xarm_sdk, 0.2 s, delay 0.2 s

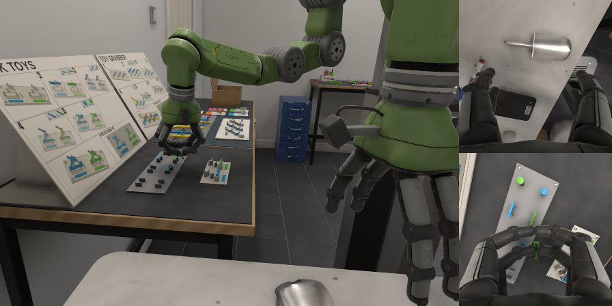R 493 -54 845, 4 -20 -98, -99 -16 -1, 0, tips 18 -8 130, 18 5 130, -18 11 132, -18 -9 132. L 290 443 917, 0 0 -100, 0 -100 0, 126, tips 18 74 147, 18 -74 147, -18 -74 147, -18 74 147. Base. Camera 514 687 1108, -19 -92 -34, -98 19 4
right.set_servo_cartesian([493.5, -54.0, 845.4, -179.3, -11.8, -80.8])
right.set_gripper_position(0)
right.move_thumb(18.4, -7.9, 130.0)
right.move_index(18.4, 5.1, 130.1)
right.move_middle(-18.4, 10.6, 131.7)
right.move_ring(-18.4, -8.6, 131.8)
left.set_servo_cartesian([289.9, 443.4, 916.8, 179.8, 0.1, 0.0])
left.set_gripper_position(850)
left.move_thumb(18.4, 74.0, 146.6)
left.move_index(18.4, -74.1, 146.5)
left.move_middle(-18.4, -74.1, 146.5)
left.move_ring(-18.4, 74.1, 146.5)
base.move(0.0, 0.0, 0.0)

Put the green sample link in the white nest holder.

right.set_servo_cartesian([426.0, -55.8, 838.9, -179.9, -12.2, -54.8])
right.move_thumb(18.4, -6.9, 129.6)
right.move_index(18.4, 2.7, 128.5)
right.move_middle(-18.4, 4.8, 128.7)
right.move_ring(-18.4, -3.6, 128.8)
left.set_servo_cartesian([290.1, 443.4, 916.9, 180.0, 0.0, 0.0])
